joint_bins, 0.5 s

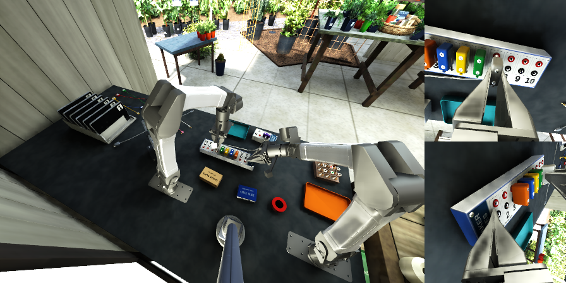R joints 31 17 124 3 47 46, 307 15 43, 0 81 -59, 0 59 81, 0. L joints 24 10 104 66 90 24, 304 174 76, 1 0 -100, -1 100 0, 13. Camera -91 30 639, 57 25 -79, 40 -92 0

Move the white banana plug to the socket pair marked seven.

128 128 128 128 128 128 0 128 131 130 124 128 128 10
